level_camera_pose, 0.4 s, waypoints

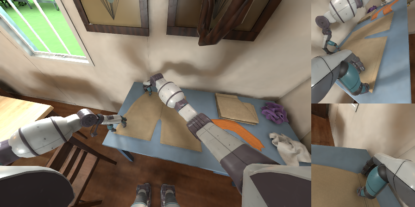R -73 721 703, -1 100 0, -54 0 84, 48, tips 21 24 153, 30 92 155, 6 92 154. L -273 721 336, 0 100 0, -84 0 -54, 47, tips 22 -24 153, 30 -92 154, 5 -92 155. Base. Head 0 52. Camera 1542, 0 79 62, 100 0 0
R482680426499600500446500584048t500500500i500500500m500500500 L432680334500600500416500446047t500500500i500500500m500500500 B500500500 E500500

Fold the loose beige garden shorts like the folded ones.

R482681426500600499446500584013t502526494i499483497m500492498 L432681334499600499417499445016t502476495i500515497m501509498 E501500
